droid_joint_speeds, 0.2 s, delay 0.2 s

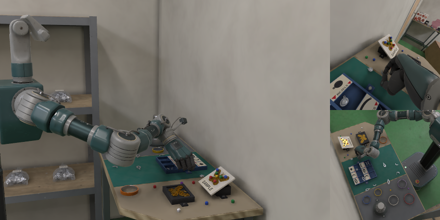R joints 63 44 -70 91 28 -106 132, 619 -308 32, 33 -8 -94, -1 -100 8, 0, tips 17 36 106, 19 51 108, 7 44 69, -10 41 61, -22 40 55. Torso joints 662. Base. Camera -127 -1411 573, 48 85 -22, 87 -49 1

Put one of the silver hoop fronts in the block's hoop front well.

[-0.06, -0.25, 0.00, 0.32, -0.15, -0.11, 0.08, 1.00, 0.000, 0.000, 0.000, 0.000, 0.000, 0.000, 0.000, 0.000, 0.000, 0.000, 0.000, 0.000, 0.000, 0.000, 0.000, 0.000, 0.000, 0.000, 0.00]
